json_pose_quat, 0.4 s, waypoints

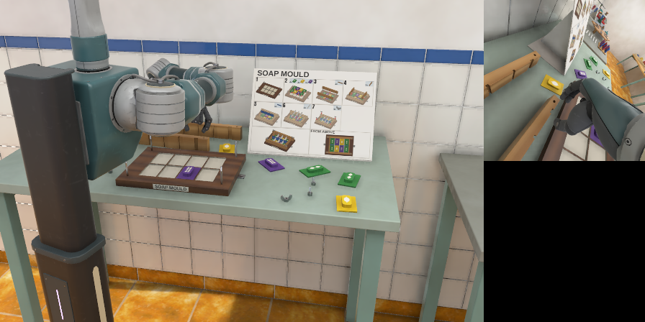R 584 86 91, 0 0 -100, 33 -94 0, 43, tips 15 18 124, 24 76 125, 7 76 126, -10 40 66, -22 39 59. Base. Camera -718 -756 669, 81 41 -42, 45 -89 -1
{"arm": {"position": [0.584, 0.086, 0.091], "rotation": [0.001, -0.986, -0.169, 0.002], "gripper": 0.043, "thumb": [0.015, 0.018, 0.124], "index": [0.024, 0.076, 0.125], "middle": [0.007, 0.076, 0.126], "ring": [-0.010, 0.040, 0.066], "little": [-0.022, 0.039, 0.059]}, "base": [0.000, 0.000, 0.000]}

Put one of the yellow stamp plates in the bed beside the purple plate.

{"arm": {"position": [0.582, 0.076, 0.107], "index": [0.024, 0.075, 0.125], "little": [-0.021, 0.040, 0.059]}}
